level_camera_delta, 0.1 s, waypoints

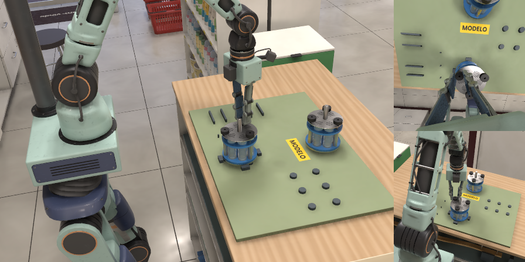R 84 699 1094, 0 100 0, 51 0 -86, 22. Base. Camera 832, -4 56 83, 100 7 0

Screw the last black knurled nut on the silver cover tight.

R500500500500444500508 B500500500
